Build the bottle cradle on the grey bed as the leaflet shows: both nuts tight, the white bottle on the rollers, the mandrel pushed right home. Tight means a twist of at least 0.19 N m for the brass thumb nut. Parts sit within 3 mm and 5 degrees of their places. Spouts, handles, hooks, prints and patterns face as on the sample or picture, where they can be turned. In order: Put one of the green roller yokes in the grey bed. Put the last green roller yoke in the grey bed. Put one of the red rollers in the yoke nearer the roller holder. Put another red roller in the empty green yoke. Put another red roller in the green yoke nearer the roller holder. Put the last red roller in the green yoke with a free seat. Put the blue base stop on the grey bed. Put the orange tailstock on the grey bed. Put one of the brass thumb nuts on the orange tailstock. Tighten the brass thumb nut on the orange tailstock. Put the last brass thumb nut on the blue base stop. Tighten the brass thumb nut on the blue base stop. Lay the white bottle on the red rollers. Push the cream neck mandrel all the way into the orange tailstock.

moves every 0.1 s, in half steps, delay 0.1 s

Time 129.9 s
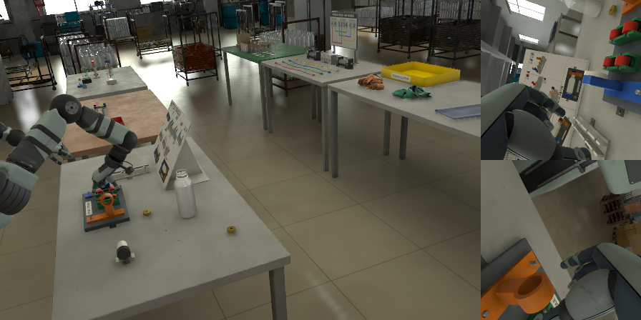C523 R360667591491597524407500465055t513492604i513581606m505537563r492534556e360577555 L303656648527589538404527507030t513490605i513432605m505464562r492466555e200598619

R562438476496540499500t500510501i499490500
R570440475496548499500i499494500
R576454473496552499500t500506499i500495500
R579472472496554499500t500508499i500496500
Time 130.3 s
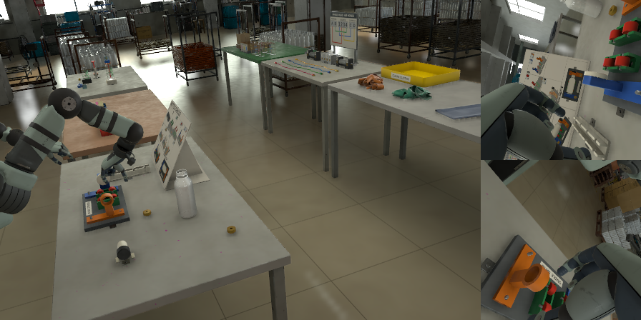C523 R374654587499598522400500497038t513503605i512571605m505537563r492534556e366570543 L303656648527589538404527507030t513490605i513432605m505464562r492466555e200598619

R581486472494556502500t500508499
R583494471494558502500t500507500i501489499m500500499r500500499
R585498470494558502500t500498500i500499500
R585498470496558501500t499500500
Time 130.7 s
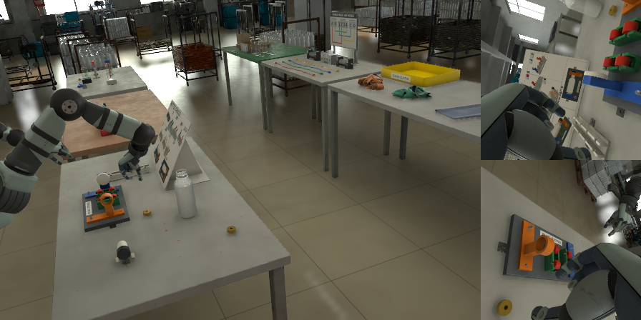C523 R393651581506598516408500539026t513512605i513563605m505537562r492534555e373568531 L303656648527589538404527507030t513490605i513432605m505464562r492466555e200598619

R585498470496558501500t500501500
R583498471495558504500t500502500r500500501
R585500470495558504500m500500501
R586498472497558503500
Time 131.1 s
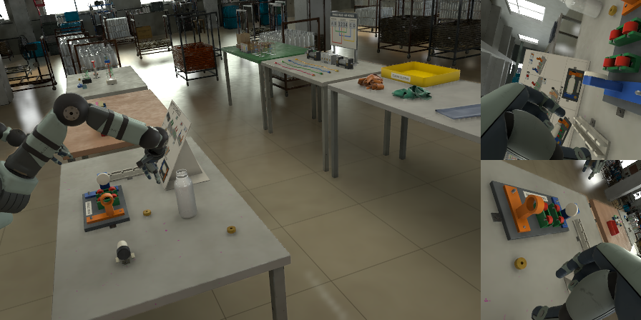C523 R412651574510599508435500576028t513512605i513567605m505537562r492534555e378569522 L303656648527589538404527507030t513490605i513432605m505464562r492466555e200598619

R584498473499558503500
R583498471499558503500
R585498470497558505500
R585498470499558504500
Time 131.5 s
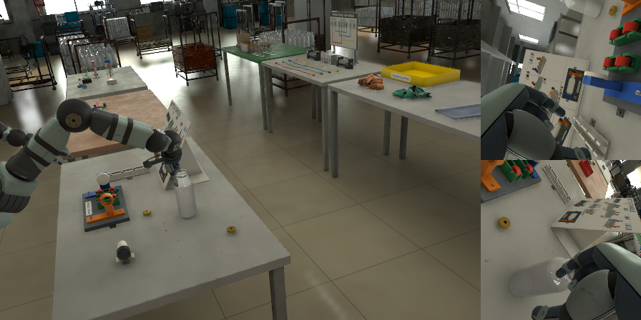C523 R432651568509600502474500597027t513512605i513567605m505537563r492534556e382572516 L303656648527589538404527507030t513490605i513432605m505464562r492466555e200598619

R585500470499558504500
R581502472499556504500
R578514475501554504500
R570530475501550504500
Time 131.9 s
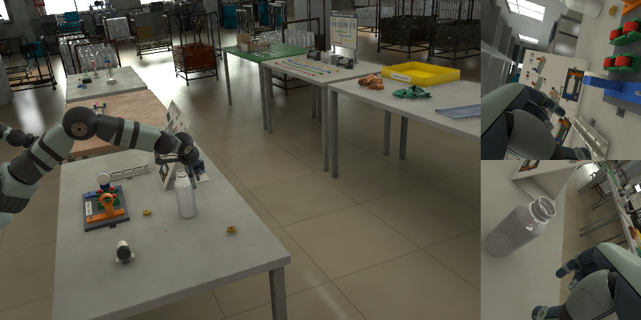C523 R451652562505600498518501598027t513512605i513567605m505537563r492534556e387577512 L303656648527589538404527507030t513490605i513432605m505464562r492466555e200598619

R562552478501542502500
R553570481503536501500
R549584482503534501500
R545590483503532501500
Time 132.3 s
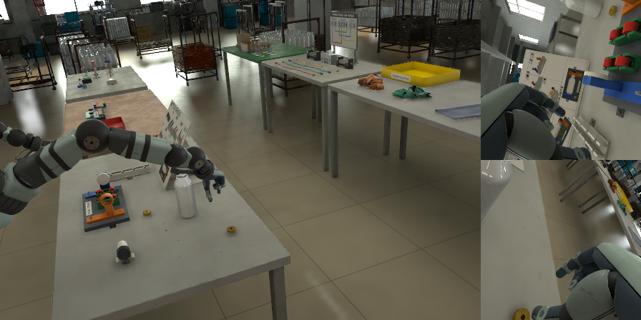C523 R464666558501600498548501588027t513512605i513567605m505537563r492534556e392587513 L303656648527589538404527507030t513490605i513432605m505464562r492466555e200598619

R537584486503528501500
R532572488501524502500
R522552491500516500500
R512532492502510499500
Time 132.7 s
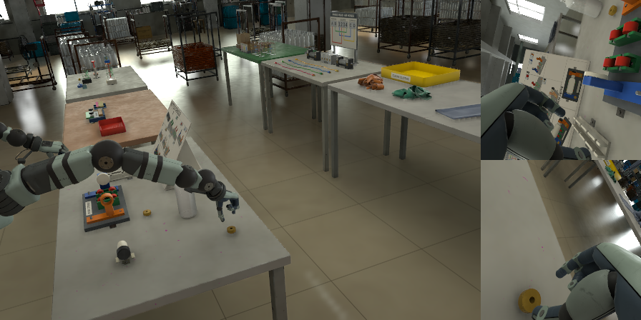C523 R473684555499600499565501576027t513512605i513567605m505537563r492534556e398602515 L303656648527589538404526507030t513490605i513432605m505464562r492466555e200598619

R505512496
R499500498499502498500
hold
hold
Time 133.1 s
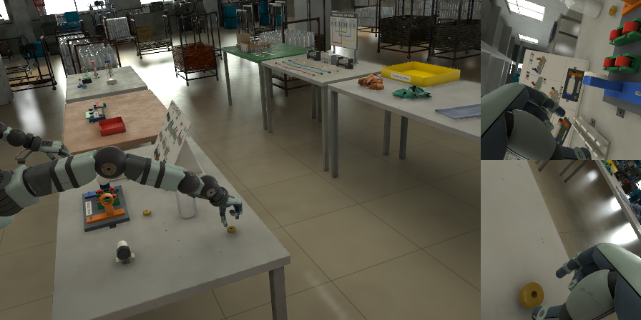C523 R474687554500600499567501574027t513512605i513567605m505537563r492534556e399607515 L303656648527589538404527507030t513490605i513432605m505464562r492466555e200598619

hold
hold
R496496499
R494496502
R494496502
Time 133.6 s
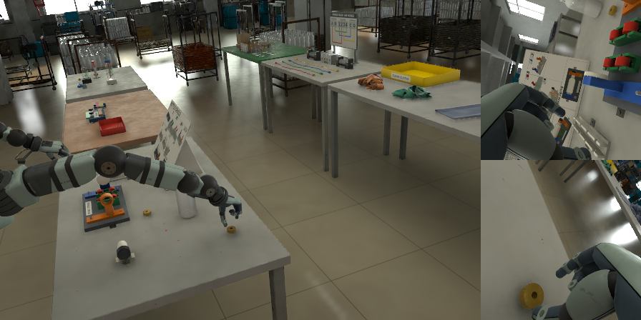C523 R474686554500600499567501574027t513512605i513567605m505537563r492534556e398607515 L303656648527589538404527507030t513490605i513432605m505464562r492466555e200598619

hold
hold
R497508497
R497520497
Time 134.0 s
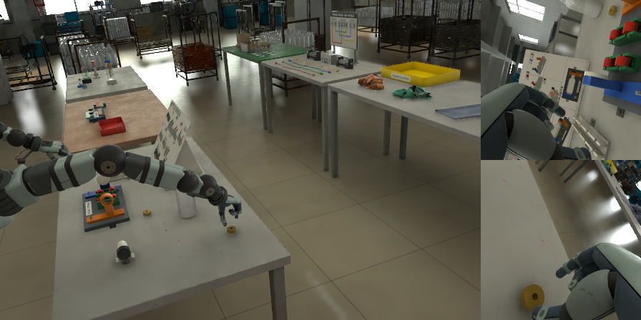C523 R474686555500600499567501574027t513512605i513567605m505537563r492534556e398606515 L303656648527589538404527507030t513490605i513432605m505464562r492466555e200598619

R494530496
R494534496
R497528497
R497516499
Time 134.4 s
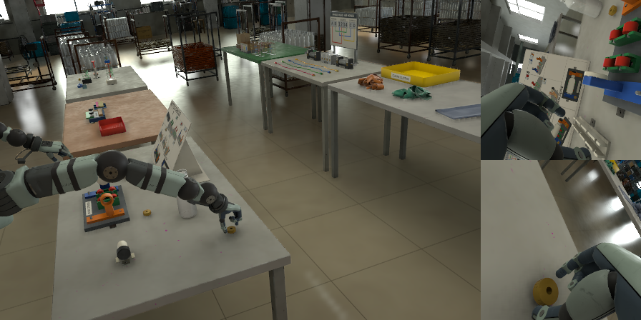C523 R473694554500600499567501574027t513512605i513567605m505537563r492534556e399611516 L303656648527589538404527507030t513490605i513432605m505464562r492466555e200598619

R497506499
hold
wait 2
Rt500504500i500496500
Rt500507500i500493500
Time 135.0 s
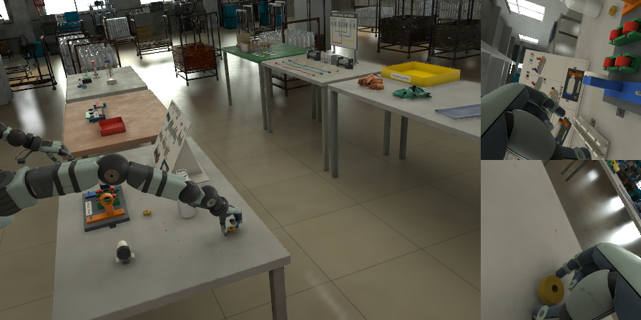C523 R474695554500600499567501574027t513512605i513567605m505537563r492534556e399613516 L303656648527589538404527507030t513490605i513432605m505464562r492466555e200598619

Rt500510500i500490500
Rt500511500i500489500
Rt500511500i501489500
Rt500502499i501496499m500500499r500500499
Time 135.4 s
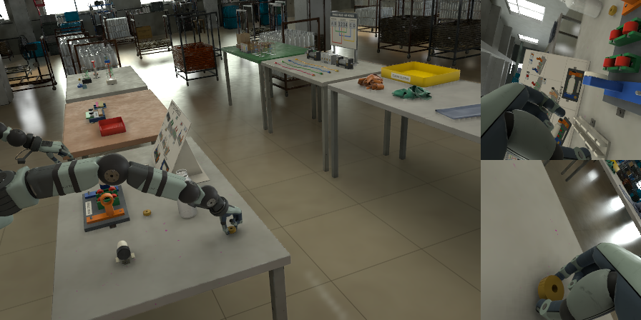C523 R474695554500600499567501574015t513520605i512558606m505537563r492534556e399613516 L303656648527589538404527507030t513490605i513432605m505464562r492466555e200598619

Rt501507497i502491497m500500497r500500498
Rt502513496i502486495r500500497
Ri501488496m500500497
Rt501516496i501486496m500500497r500500498
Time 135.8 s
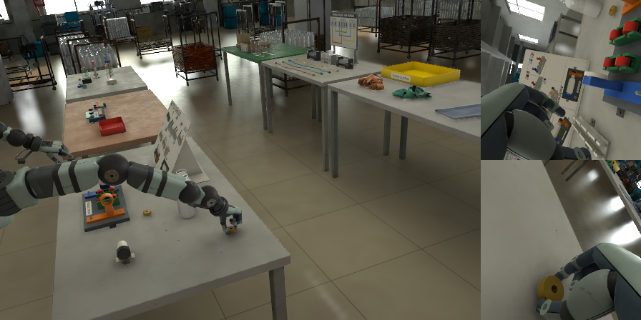C523 R474696554500600499567501574014t513519604i513556605m505537560r492534554e399613516 L303656648527589538404527507030t513490605i513432605m505464562r492466555e200598619

Rr500500498
Ri502487496m500500497r500500498
hold
R496492499t502515496m500500497r500500498
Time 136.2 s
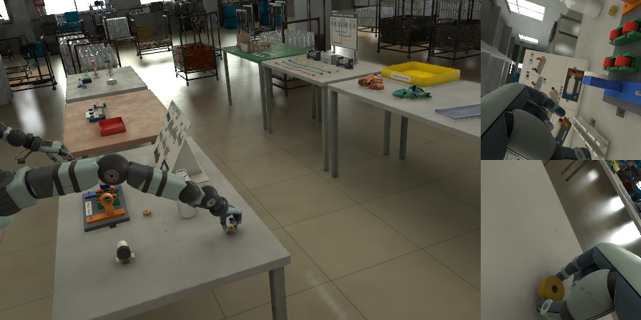C523 R474695554500600499567501574014t512520604i512556605m505537557r492534551e399613516 L303656648527589538404527507030t513490605i513432605m505464562r492466555e200598619

R494484500
R486470502500498500500
R477454501500494500500i502486496m500501498r500501498
R464436505500488500500
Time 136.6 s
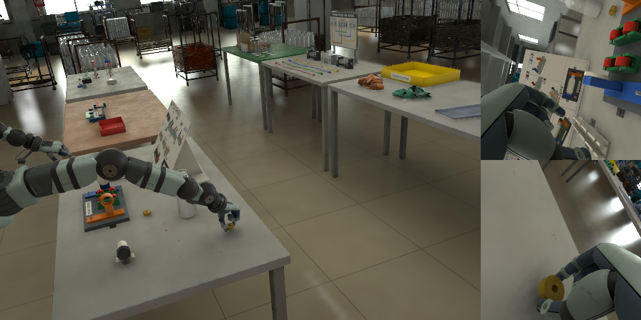C523 R472691554500600499566501575014t513520604i513557605m505537554r492534550e399609516 L303656648527589538404526507030t513490605i513432605m505464562r492466555e200598619

R452422509500484500500
R442418510500482500500
R435422513500478500500r499501499
R425436516500474500500
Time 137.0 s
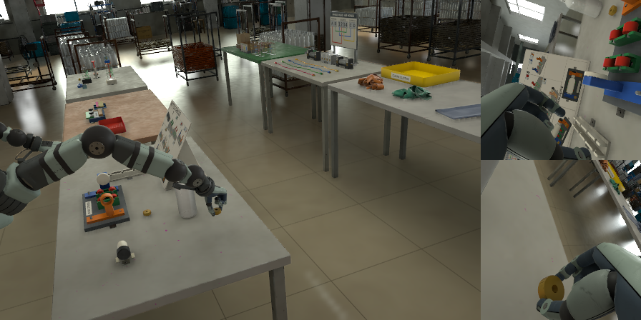C523 R461675556500600500556500583014t513520604i512557605m505538553r492535548e394591514 L303656648527589538404527507030t513490605i513432605m505464562r492466555e200598619

R417454516501472502500
R409472517501470502500
R401486519498468501500
R395494521498466501500
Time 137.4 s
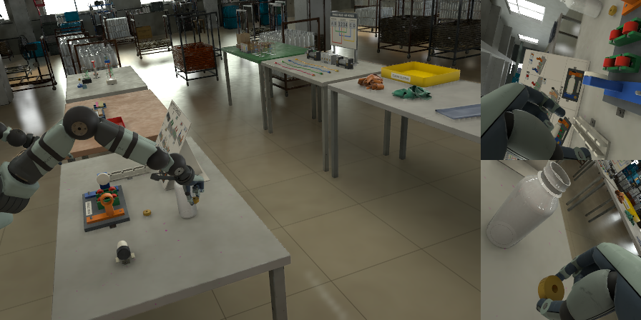C523 R443666560500600500537500593014t513520604i512557605m505538553r491536547e386577513 L303656648527589538404527507030t513490605i513432605m505464562r492466555e200598619

R394498522500464500500
R395500521500464500500
R397498521500464500500e476476510
R395498521501464502500
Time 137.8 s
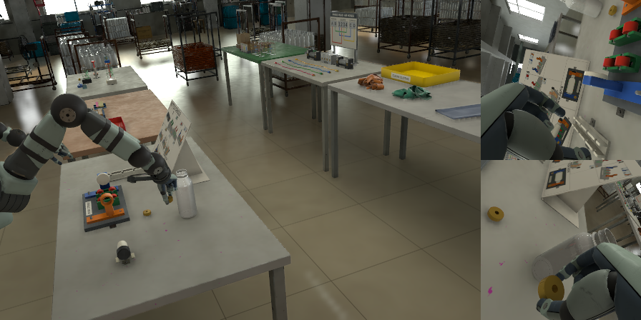C523 R420666565501600499510501599014t513520604i512557605m505538553r491536547e379569517 L303656648527589538404527507030t513490605i513432605m505464562r492466555e200598619

R395498521501466502500
R395498521500466500500
R395496521500464500500
R395498521500464500500
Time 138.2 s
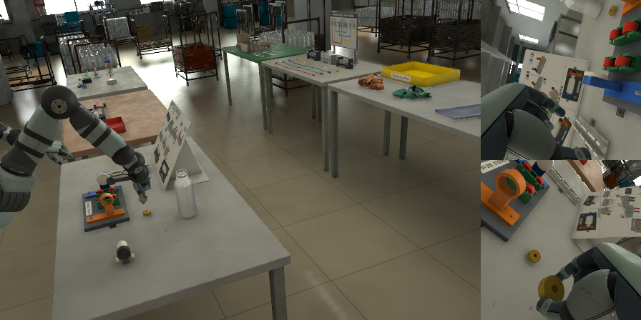C523 R396666570501600500483500599014t513520604i512557605m505538553r491536547e373563520 L303656648527589538404527507030t513490605i513432605m505464562r492466555e200598619

R397498521501466502500
R399498520501466502500
R405500518500468500500
R413502518500470500500
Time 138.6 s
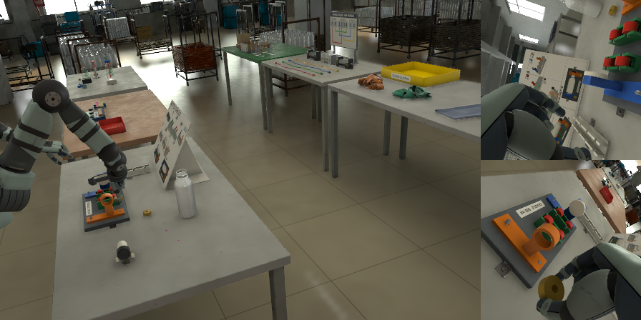C523 R374666575500600500458500591014t513520604i512557605m505538553r491536547e366560526 L303656648527589538404527507030t513490605i513432605m505464562r492466555e200598619

R421504515500472500500
R430506512500476500500
R442506510501482502500
R456504508501486502500
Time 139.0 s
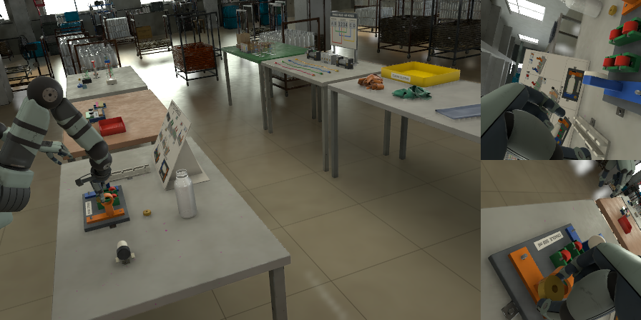C523 R357667578500600500441500581014t513520604i512557605m505538553r491536547e359559532 L303656648527589538404527507030t513490605i513432605m505464562r492466555e200598619

R472502503500490500500
R484500501500494500500
hold
R499498498
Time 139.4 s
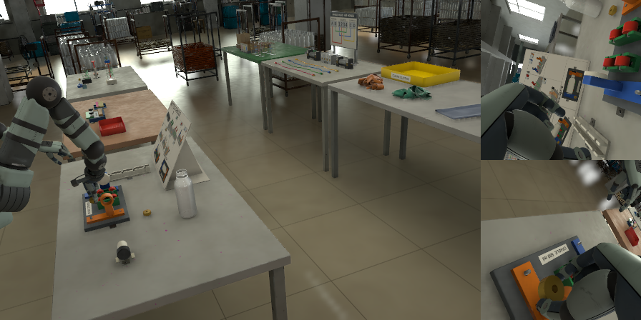C523 R352668579500600500436500577014t513520604i512557605m505538553r491536547e357559535 L303656648527589538404527507030t513490605i513432605m505464562r492466555e200598619

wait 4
R503500497
hold
hold
hold
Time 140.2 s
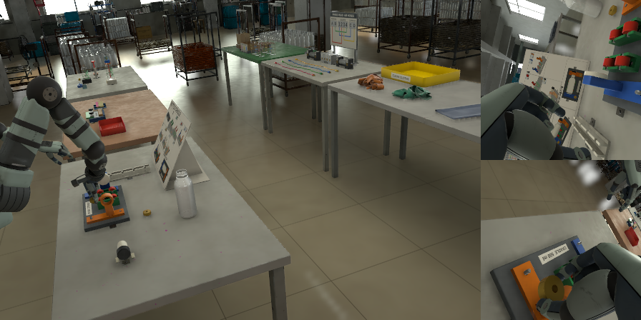C523 R352668579500600500436500577014t513520604i512557605m505538553r491536547e357559535 L303656648527589538404527507030t513490605i513432605m505464562r492466555e200598619

B497504500
B490513500
B481524501
B476531501
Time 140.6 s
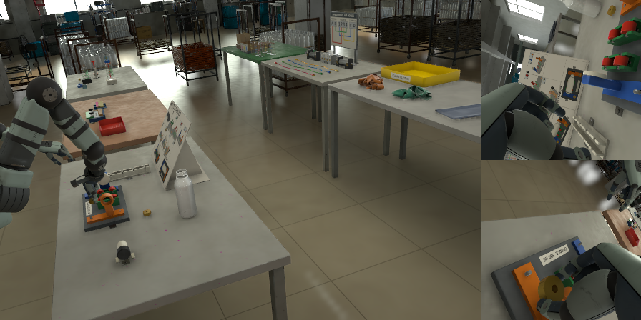C523 R350668579499600500436500577014t513520604i512557605m505538553r491536547e354559534 L301656648527589538404526507030t513490605i513432605m505464562r492466555e197598619

B478529501
R496498499 B486518501
hold
hold
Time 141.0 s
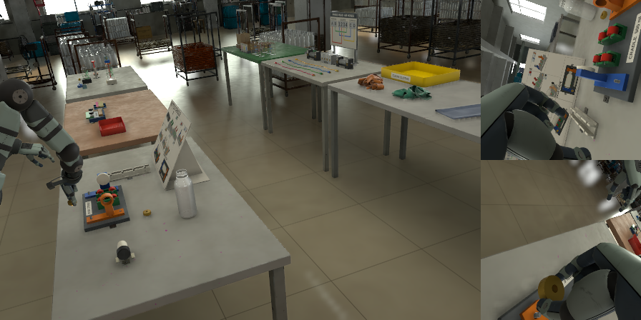C523 R332667577501600500436501576014t513520604i512557605m505538553r491536547e340559533 L282655645528588538404528506030t513490605i513432605m505464562r492466555e182598617

hold
hold
hold
hold
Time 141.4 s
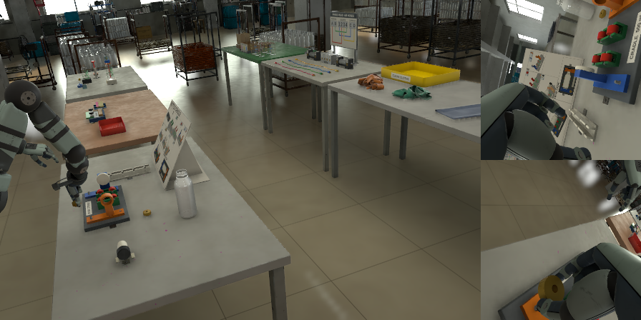C523 R336669577499600500436500577014t513520604i512557605m505538553r491536547e341559533 L287656646526589538404526506030t513490605i513432605m505464562r492466555e183598617

hold
hold
hold
hold
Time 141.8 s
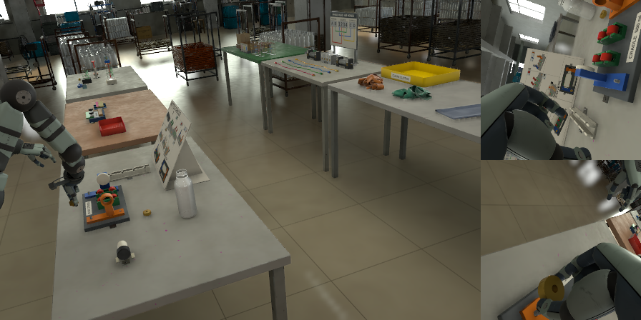C523 R335668577500600500436500576014t513520604i512557605m505538553r491536547e340559533 L285656646527589538404527506030t513490605i513432605m505464562r492466555e183598617

R501508504
R508520512
R516536522
R521548531
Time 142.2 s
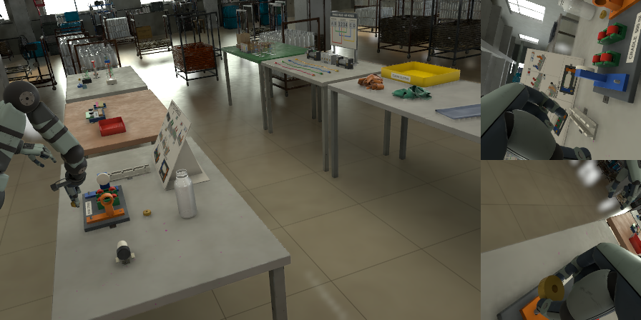C523 R335670578500600500436500576014t513520604i512557605m505538553r491536547e342561535 L285656645527589538404527506030t513490605i513432605m505464562r492466555e183598617

R522550535
R521546531
R514532518
R507518510
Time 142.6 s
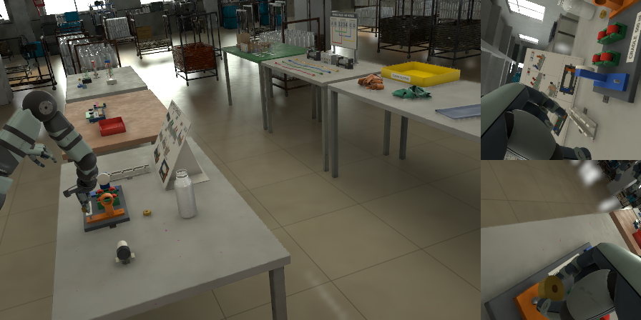C523 R340681586500600499436500576014t513520604i512557605m505538553r491536547e348571543 L285656646527589538404527506030t513490605i513432605m505464562r492466555e183598617

hold
R500500500
Rt500515496r500501500
hold
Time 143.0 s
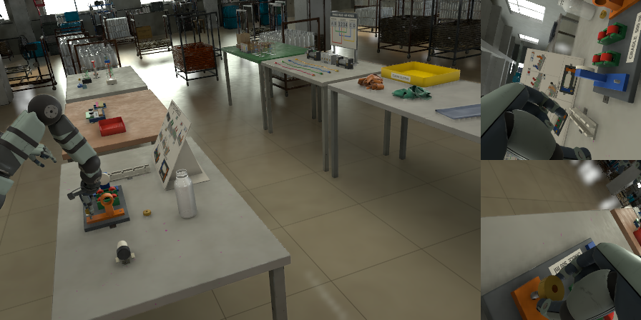C523 R341684588500600500436500576014t513520604i512557605m505538553r491536547e349574545 L285656646527589538404527506030t513490605i513432605m505464562r492466555e182598617

hold
R501500496500498500500
R500502494
R500506494500498500500
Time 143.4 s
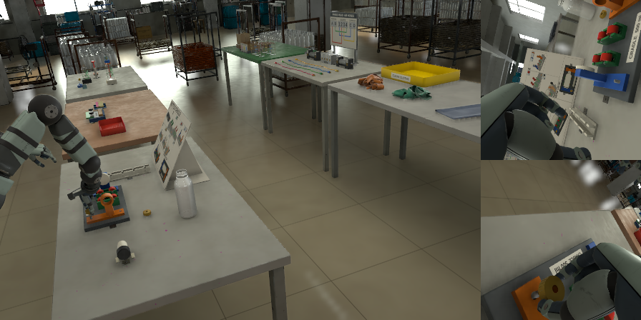C523 R341684587500600500435500576014t512520604i512557605m505538553r491536547e349574545 L285656646527589538404527506030t513490605i513432605m505464562r492466555e183598617

R500508494
R501508496501498502500
R501508497
R501508497t502514497
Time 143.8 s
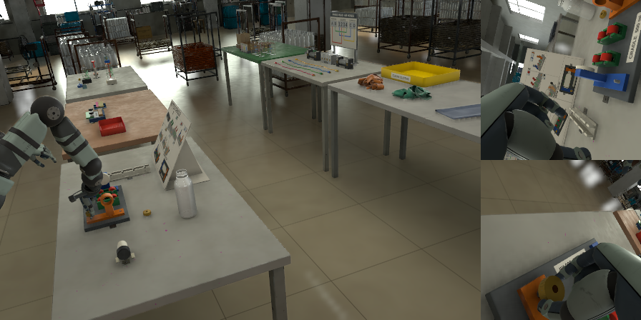C523 R341686587499600500434500575014t512520604i512557605m505538553r491536547e350575546 L285656646527589538404527506030t513490605i513432605m505464562r492466555e183598617

R499508498
R499508498
R499506498
R499498498
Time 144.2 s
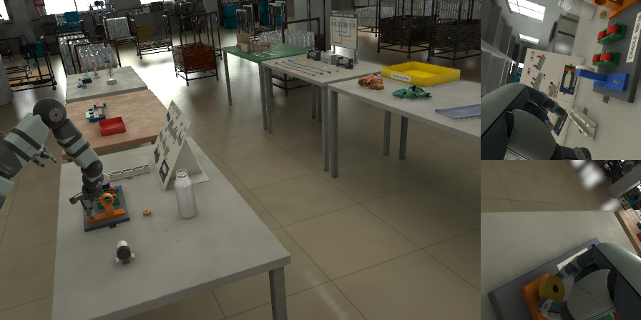C523 R341688587499600500434500575014t512520604i512557605m505538553r491536547e351577546 L285656646527589538404527506030t513490605i513432605m505464562r492466555e183598617

hold
hold
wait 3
R501500497500532500500t502515496
R501500497500562500500
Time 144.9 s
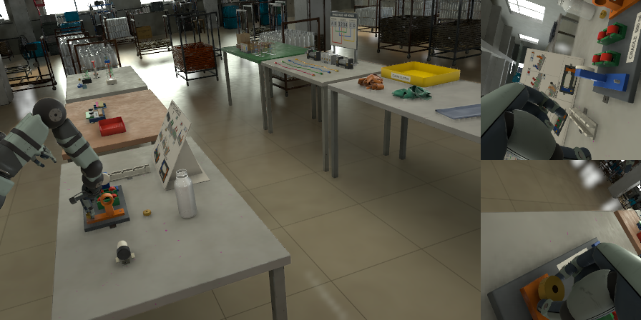C523 R341687587499600500434500575014t512520604i512557605m505538553r491536547e351577546 L285656646527589538404527506030t513490605i513432605m505464562r492466555e183598617

R501500497500572500500
R499500498500574500500
R499500498500572500500
R499500498502566499500
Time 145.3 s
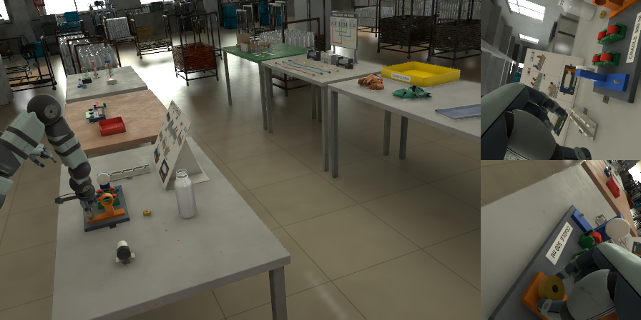C523 R341688587499600500480500598014t512521604i512557605m505538553r491536547e347573546 L285656645527589538404527506030t513490605i513432605m505464562r492466555e183598617

R499498498502542499500
hold
hold
hold
